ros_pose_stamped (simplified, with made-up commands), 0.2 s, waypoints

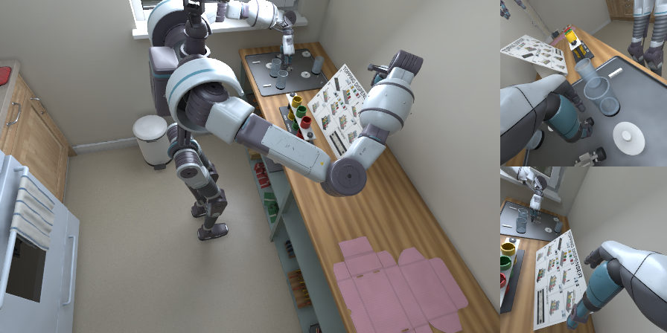R 724 -194 1230, 1 -1 -100, 64 77 0, 119, tips 21 -14 152, 30 130 154, 6 130 155. L 662 473 912, 0 0 -100, 6 100 0, 18, tips 21 -31 153, 23 -85 155, 8 -54 93. Base. Camera -134 -870 2012, 24 51 -83, 94 -34 7
right_pose: {position: {x: 0.7235, y: -0.1940, z: 1.2299}, orientation: {x: 0.338, y: 0.941, z: -0.002, w: 0.004}}
right_gripper: {position: 0.1190}
right_thumb: {thumb_x: 0.0213, thumb_y: -0.0136, thumb_z: 0.1519}
right_index: {index_x: 0.0299, index_y: 0.1296, index_z: 0.1536}
right_middle: {middle_x: 0.0058, middle_y: 0.1303, middle_z: 0.1545}
left_pose: {position: {x: 0.6620, y: 0.4725, z: 0.9115}, orientation: {x: 0.030, y: 1.000, z: 0.002, w: 0.001}}
left_gripper: {position: 0.0184}
left_thumb: {thumb_x: 0.0215, thumb_y: -0.0307, thumb_z: 0.1531}
left_index: {index_x: 0.0229, index_y: -0.0846, index_z: 0.1546}
left_middle: {middle_x: 0.0084, middle_y: -0.0543, middle_z: 0.0926}
base: {forward: 0.0000, left: 0.0000, turn_left: 0.000}

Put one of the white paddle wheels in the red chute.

right_pose: {position: {x: 0.7236, y: -0.1941, z: 1.2298}, orientation: {x: 0.338, y: 0.941, z: -0.002, w: 0.004}}
right_thumb: {thumb_x: 0.0212, thumb_y: -0.0135, thumb_z: 0.1519}
right_index: {index_x: 0.0300, index_y: 0.1295, index_z: 0.1536}
left_pose: {position: {x: 0.6623, y: 0.4730, z: 0.8906}, orientation: {x: 0.030, y: 1.000, z: 0.002, w: 0.000}}
left_gripper: {position: 0.0186}
left_thumb: {thumb_x: 0.0212, thumb_y: -0.0305, thumb_z: 0.1532}
left_index: {index_x: 0.0226, index_y: -0.0850, index_z: 0.1547}
left_middle: {middle_x: 0.0084, middle_y: -0.0542, middle_z: 0.0925}
base: {forward: -0.0001, left: -0.0001, turn_left: 0.000}
